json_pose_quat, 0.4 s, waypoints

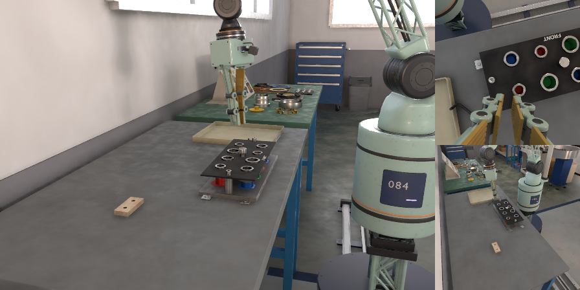R 237 -515 939, 5 10 -99, 94 -35 1, 16. Base. Camera 1432 -188 1218, -91 -30 -29, -31 95 -1
{"arm": {"position": [0.237, -0.515, 0.939], "rotation": [0.029, -0.821, -0.569, -0.050], "gripper": 0.016}, "base": [0.000, 0.000, 0.000]}

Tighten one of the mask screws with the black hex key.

{"arm": {"position": [0.247, -0.518, 0.910], "rotation": [0.001, -0.851, -0.526, -0.001]}}
